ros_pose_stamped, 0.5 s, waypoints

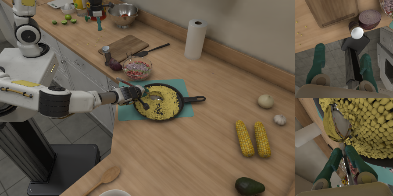R 603 51 63, 49 67 -56, -44 -37 -82, 7. L 346 414 250, 0 0 -100, 21 -98 0, 72. Camera 601 -722 824, 1 69 -72, 100 -1 0
right_pose: {position: {x: 0.6027, y: 0.0514, z: 0.0634}, orientation: {x: -0.820, y: 0.330, z: -0.114, w: 0.453}}
right_gripper: {position: 0.0072}
left_pose: {position: {x: 0.3455, y: 0.4138, z: 0.2504}, orientation: {x: 0.995, y: 0.103, z: 0.000, w: 0.001}}
left_gripper: {position: 0.0720}

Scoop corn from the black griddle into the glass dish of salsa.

right_pose: {position: {x: 0.6023, y: 0.0117, z: 0.0607}, orientation: {x: -0.862, y: 0.293, z: -0.127, w: 0.393}}
right_gripper: {position: 0.0000}
left_pose: {position: {x: 0.3455, y: 0.4140, z: 0.2504}, orientation: {x: 0.995, y: 0.103, z: 0.000, w: 0.001}}
